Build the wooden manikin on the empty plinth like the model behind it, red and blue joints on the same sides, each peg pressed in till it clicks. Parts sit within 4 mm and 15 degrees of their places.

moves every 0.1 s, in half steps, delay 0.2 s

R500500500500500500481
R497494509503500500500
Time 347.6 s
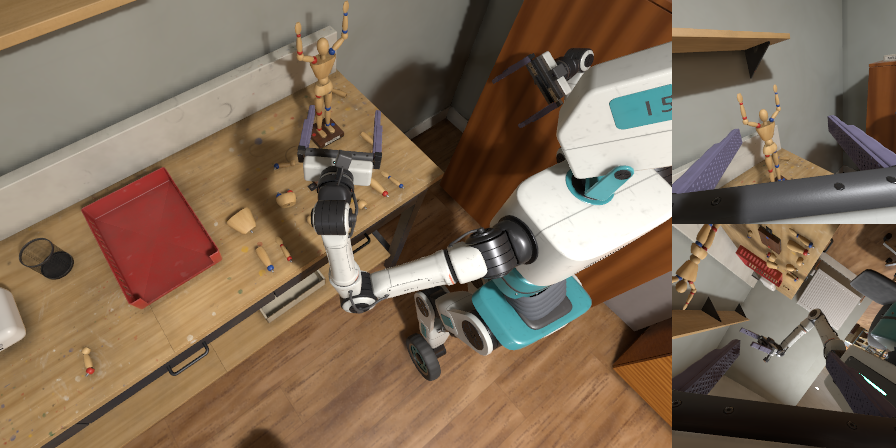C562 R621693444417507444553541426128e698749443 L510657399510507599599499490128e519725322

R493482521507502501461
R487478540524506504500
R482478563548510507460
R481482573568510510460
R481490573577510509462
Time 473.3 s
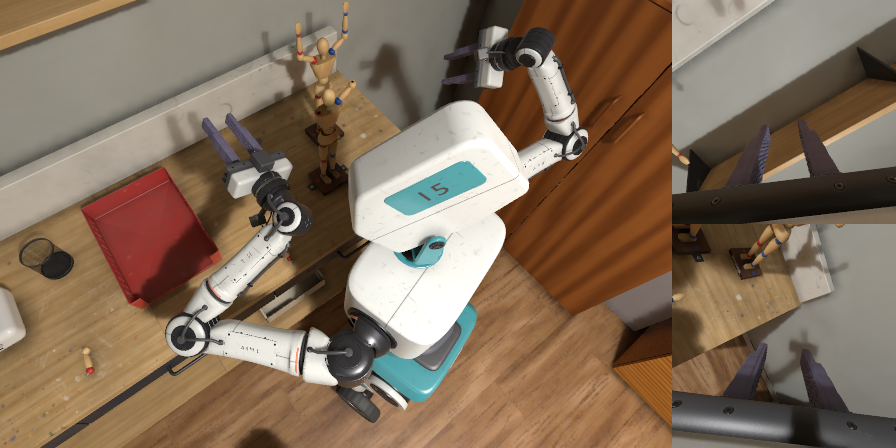C562 R580684464458571557504439579050e653695413 L440657385439495579428463442042e434699284

L433564422480500475500
L433564422480498475500
L433566422480498475500
L434566424480498475500
L433566422480498475500
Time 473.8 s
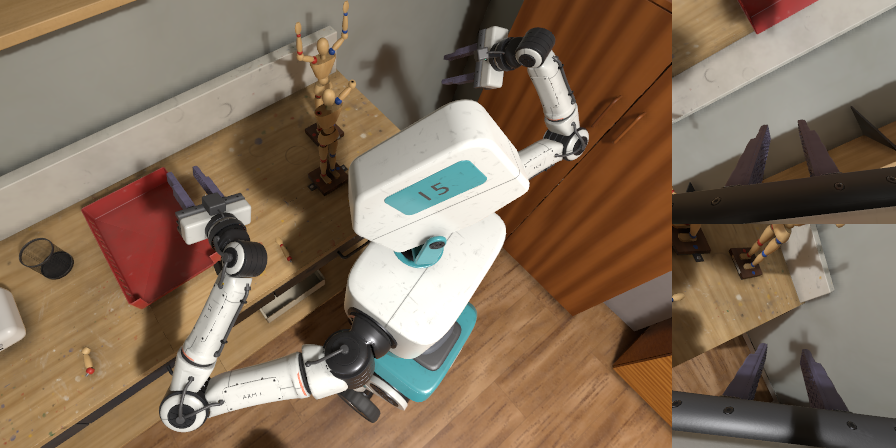C562 R580684464458571557504439579050e653695413 L421674364441524577420471448042e439703253

L434566424480498475500
L436566422480498475500
L434568424480496475500
L434568424480496475500
L434570424478496477500
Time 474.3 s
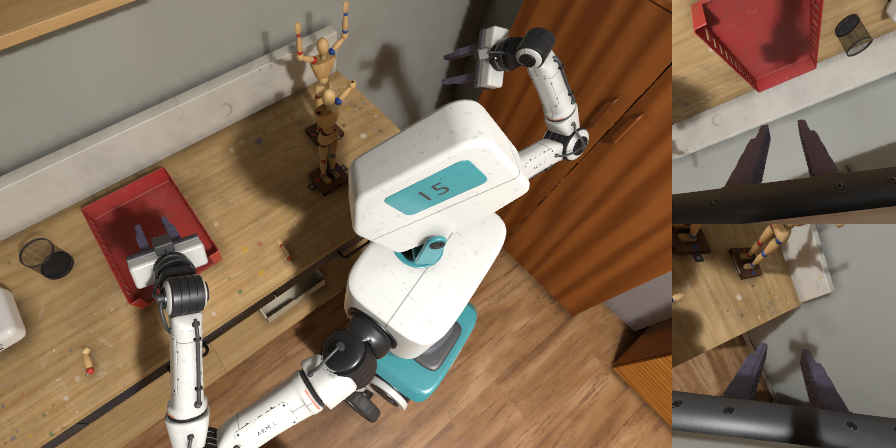C562 R580684464458571557504439579050e653695413 L403692342449551569415480451042e449701234

L436568422478494477500
L436570422480494478500
L434570424480494478500
L434570424478494479500
L436568425478494479500
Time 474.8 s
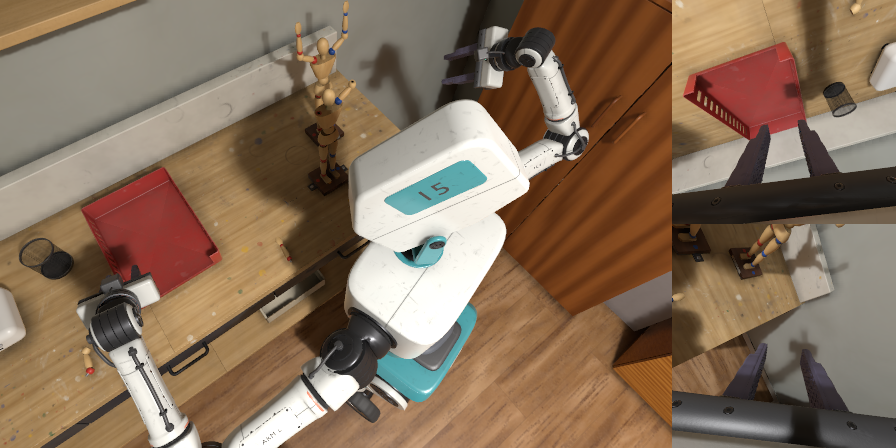C562 R580684464458571557504439579050e653695413 L385711321460573555413490451042e449701233

L434570424480494481500e477502533
L433572425478494482500
L434572427480494484500
L436574431481494485500
L440570438486494489500
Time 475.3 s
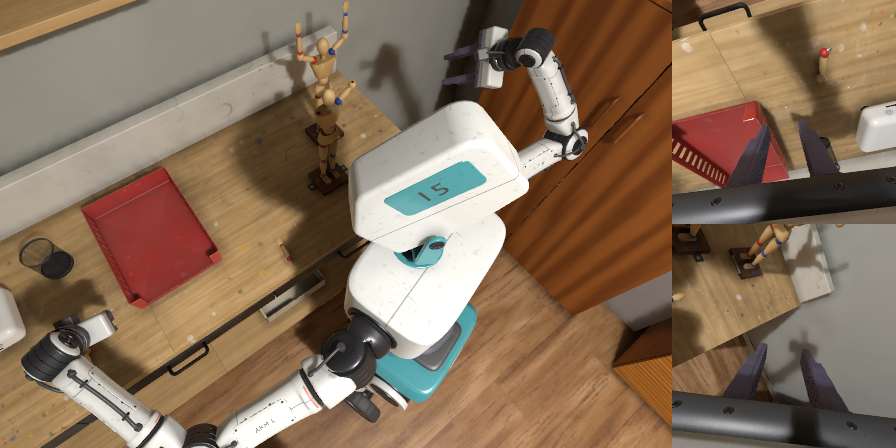C562 R580684464458571557504439579050e653696414 L367731300475589539414498448042e443703243

L449562449489496495500
L464548466493498499500
L477532484
L489514495
L496504499
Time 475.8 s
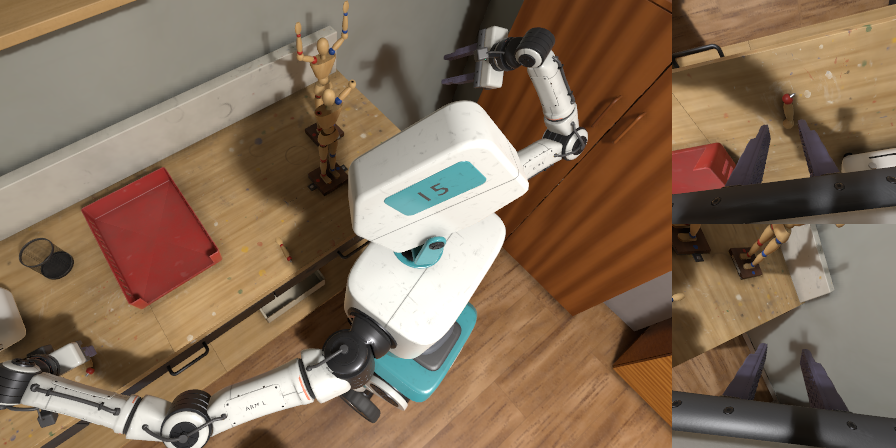C562 R580684464458571557504439579050e653696414 L354748287482594530416501446042e438702255

hold
hold
hold
hold
L499518501
L496534504
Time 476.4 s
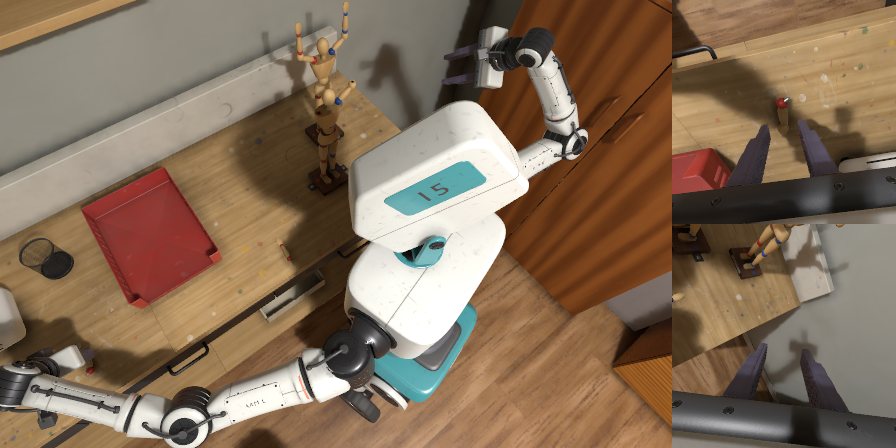C562 R580684464458571557504439579050e653696414 L353749287481594529416500446042e438703255

L494542506
L493538507500498500460
L496528507499498499460
L499514504500500500460
L500506500
